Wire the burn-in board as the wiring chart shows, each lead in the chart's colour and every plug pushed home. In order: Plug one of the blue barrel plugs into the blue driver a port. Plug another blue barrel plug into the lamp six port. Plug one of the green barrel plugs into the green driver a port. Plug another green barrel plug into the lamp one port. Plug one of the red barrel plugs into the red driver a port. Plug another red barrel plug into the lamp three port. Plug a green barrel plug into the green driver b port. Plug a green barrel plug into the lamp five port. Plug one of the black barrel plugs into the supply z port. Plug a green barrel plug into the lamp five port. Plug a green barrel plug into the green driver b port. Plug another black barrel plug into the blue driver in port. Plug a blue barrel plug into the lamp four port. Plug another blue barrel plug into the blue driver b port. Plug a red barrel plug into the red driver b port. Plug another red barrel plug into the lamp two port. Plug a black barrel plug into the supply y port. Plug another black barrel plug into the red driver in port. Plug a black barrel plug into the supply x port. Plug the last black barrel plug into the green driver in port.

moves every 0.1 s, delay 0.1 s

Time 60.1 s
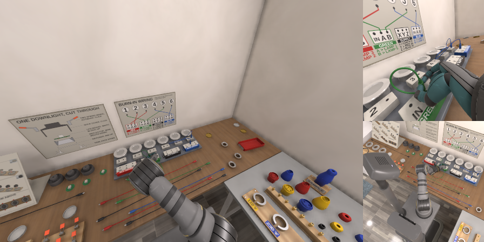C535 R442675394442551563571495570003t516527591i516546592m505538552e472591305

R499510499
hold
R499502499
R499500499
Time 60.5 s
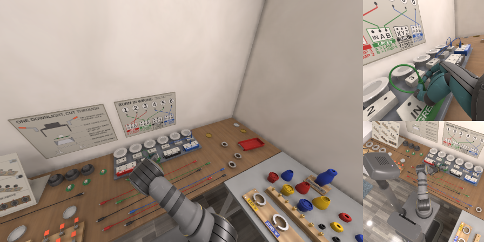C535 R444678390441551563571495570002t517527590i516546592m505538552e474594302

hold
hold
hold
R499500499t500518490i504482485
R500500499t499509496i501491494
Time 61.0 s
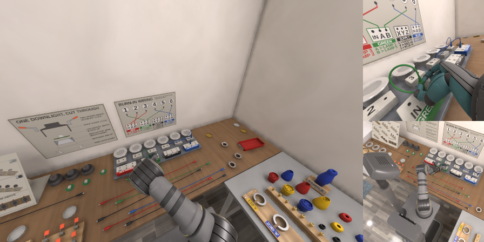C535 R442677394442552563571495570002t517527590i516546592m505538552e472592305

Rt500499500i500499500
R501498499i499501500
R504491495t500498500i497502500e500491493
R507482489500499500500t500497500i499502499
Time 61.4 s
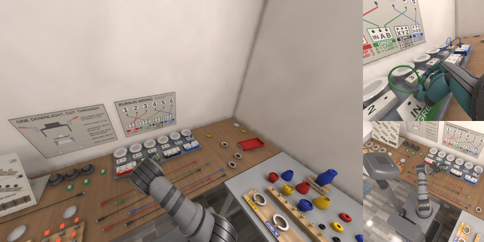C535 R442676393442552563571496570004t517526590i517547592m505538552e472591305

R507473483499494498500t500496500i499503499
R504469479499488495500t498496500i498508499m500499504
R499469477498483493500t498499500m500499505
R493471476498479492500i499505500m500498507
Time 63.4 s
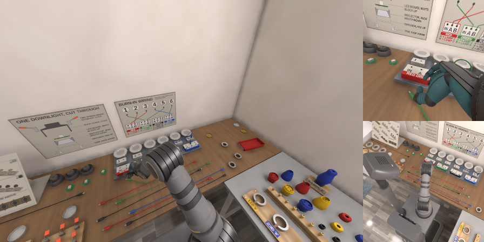C535 R418673357445582485470497595011t515523590i515556591m505537562e487573306

R497530497499490497500
R499524498
R500516499
hold
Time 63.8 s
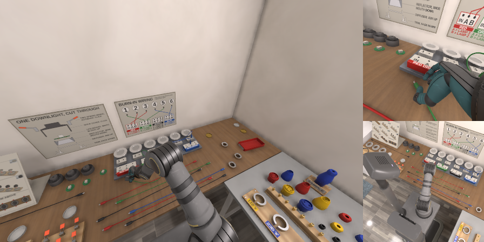C535 R417682356450584479460499591011t515523590i515556591m505537562e487580313

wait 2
R501500501
hold
R501500501500501500500
R500500500500507500500
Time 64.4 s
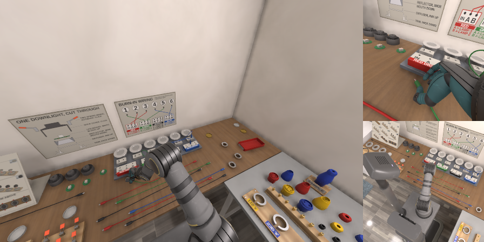C535 R417684355450584478459499591011t515523590i515556591m505537562e486581314

R500500500500513500500
R500499500500519500500e474498469
R500499500500521500500
R500499500500522500500
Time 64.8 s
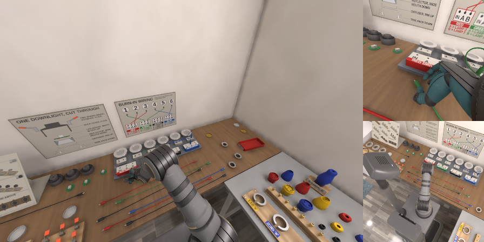C535 R417684355448584483469500595011t515523590i515556591m505537562e482581309

R499499500500522500500
R499499500500523499500
R499499500500523499500
R499499500501522500500
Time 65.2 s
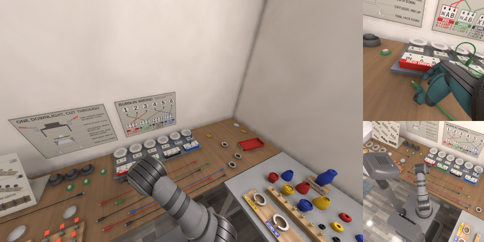C535 R417684356446584495492500600011t515523590i515556591m505537562e474581298

R499499499501521500500
R498498499501515500500
hold
hold
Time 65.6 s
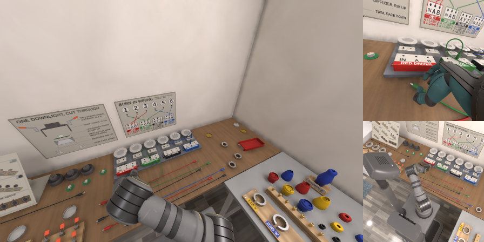C535 R417684356447584507514500599011t515523590i515556591m505537562e467585284

hold
R501500501
hold
R501501501
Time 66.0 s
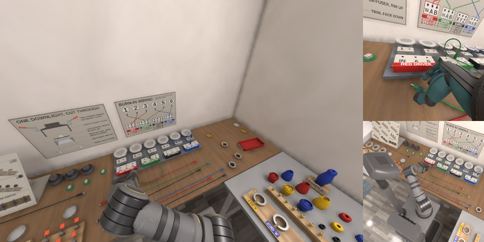C535 R416684356447584509517500599011t515523590i515556591m505537562e465586281

R501506501500500501500
R501512501
R501515501
R501515501
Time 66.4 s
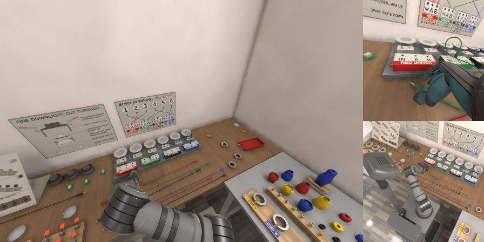C535 R416686356447584510517500599011t515523590i515556591m505537562e465587282

R501512501
R500509500
R501506500
hold
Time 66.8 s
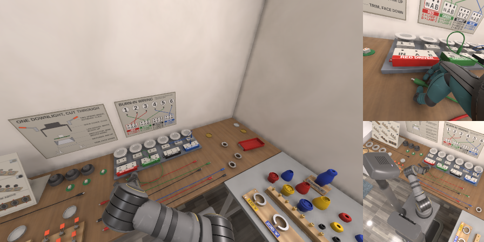C535 R416690356446584510517500599011t515523590i515556591m505537562e464590284

hold
Rt499500500
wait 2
Rt499505501i500496501
hold
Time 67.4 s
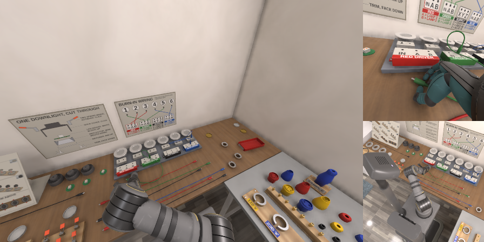C535 R416690356446584510517500599011t515523590i515556591m505537562e464590284

Ri500495500
Ri500495500
Ri500495500
Ri500495500
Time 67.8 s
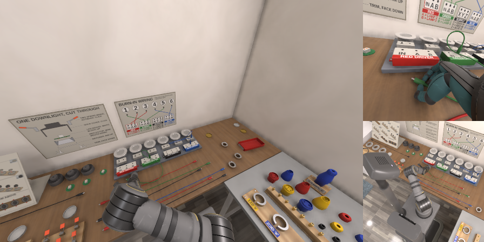C535 R416690356446584510517500599004t515527591i515550592m505537562e464590284

Rt499498500i500499500
Rt500505496i501494496m500500499
Rt501512493i503489492m500500497
Rt501517491i503485490
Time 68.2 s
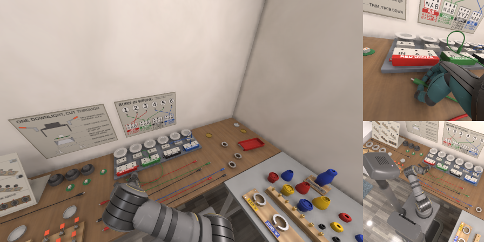C535 R416690356446584510517500599002t515528590i516547591m506537561e464590284

R501498501t501515492i503486491m500500497
R501494501t501517492i503485491m500500497
R501488501t502517491
R501481501t502513494i502488493m500500497
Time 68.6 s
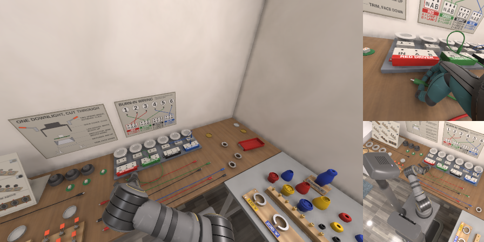C535 R416689356446584509517500599001t514529590i516547591m506537557e464590284

R501475500t502508496i502491495
R500471500t501506497i501492496m500500498
R501474500m500500498
R501482501m500500498
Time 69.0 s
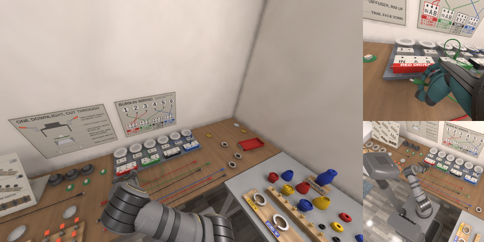C535 R416682356446584510517500599001t515528590i517547592m506537555e466586282

hold
hold
hold
hold
R500491501504496496500
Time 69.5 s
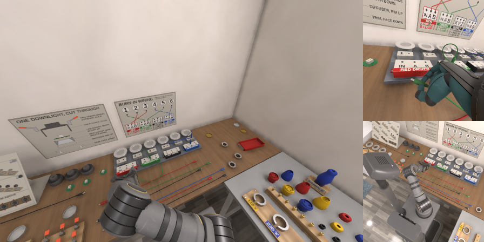C535 R416679356446584509517500599001t515528590i516547591m506537553e467583281

R499484501509491491500
R498477501513487488500
R497475502514485486500
R497475503515485485500t502507496i501493496m500501499
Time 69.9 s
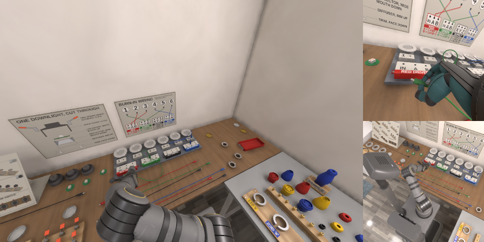C535 R416675356452587512510492599001t515528590i516547591m506537553e467583277

R496475504515484485500
R494476505515484485500
R493476506515484485500
R492477508515484485500
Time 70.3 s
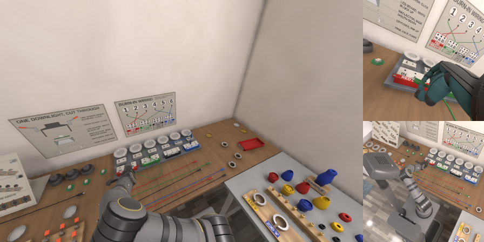C535 R415668358464591519490476597002t516528590i515547591m506538552e467582272

R491477508515485485500
R490478510515485485500
R489480511515485485500
R488482512515484485500
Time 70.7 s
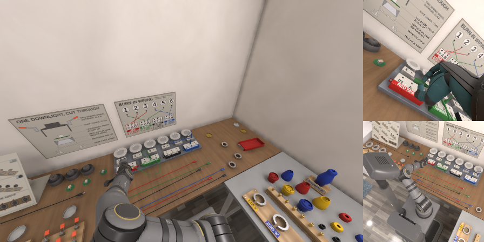C535 R413661360475593528470465589002t516528590i515547591m506538552e467583269

R488482514515484485500
R487484515515484486500
R487485516515484486500
R486487516515484486500
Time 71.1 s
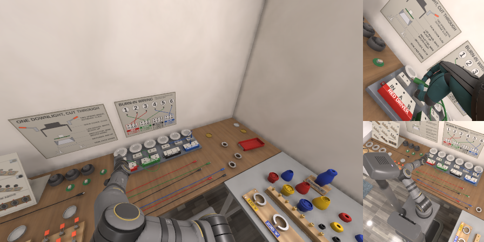C535 R409655364484590540449458575002t516528590i515547591m506538552e467583270

R487488517515484485500
R488489519515484485500
R488490520515484485500
R487492521515484485500
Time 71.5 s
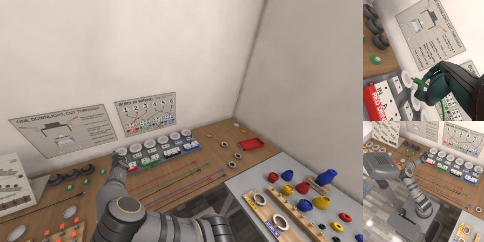C535 R405651370491585552431457558002t516528590i515547591m506538552e466584274

R487494520515484485500
R488495521515485486500
R489497522515484486500e497511520
R490499523515484486500
